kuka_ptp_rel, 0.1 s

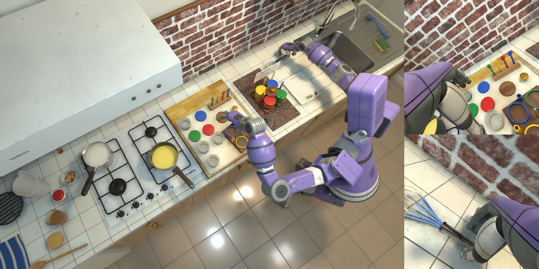R joints 98 40 -61 37 64 -53 6, 700 -432 29, 0 1 -100, 98 -19 0, 36, tips 15 21 125, 24 72 126, 6 72 125, -10 40 66. L joints 131 68 -73 94 86 -81 17, 540 340 304, 7 -1 -100, -98 17 -7, 96, tips 15 12 123, 21 -106 124, 4 -106 125, -13 -107 122. Torso joints 438. Base. Camera 292 843 1411, 27 -29 -92, -73 -69 1

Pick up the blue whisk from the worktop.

R: PTP_REL {A1 -0.51, A2 -0.36, A3 0.15, A4 -0.64, A5 0.02, A6 0.70, A7 -0.31}
R: GRIP(36.1)
